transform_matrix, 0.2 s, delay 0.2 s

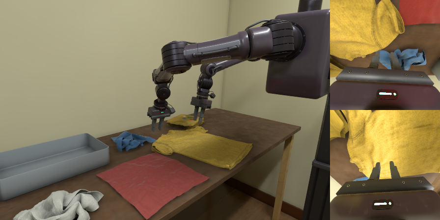R 522 -4 924, 3 19 -98, -100 1 -3, 27. L 600 234 903, 24 -4 -97, 16 99 0, 30. Base. Camera -195 935 1271, 70 -67 -25, -69 -73 2
right matrix: -0.006 -0.999 0.033 0.522 -0.982 0.012 0.188 -0.004 -0.188 -0.031 -0.982 0.924; gripper: 0.027
left matrix: -0.957 0.164 0.240 0.600 0.158 0.986 -0.043 0.234 -0.244 -0.003 -0.970 0.903; gripper: 0.030
base: 0.000 0.000 0.000

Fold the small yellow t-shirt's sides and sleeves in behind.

right matrix: 0.272 -0.962 -0.034 0.479 -0.952 -0.274 0.140 0.004 -0.144 -0.005 -0.990 0.928; gripper: 0.030
left matrix: -0.964 0.169 0.203 0.592 0.165 0.986 -0.038 0.242 -0.206 -0.003 -0.978 0.907
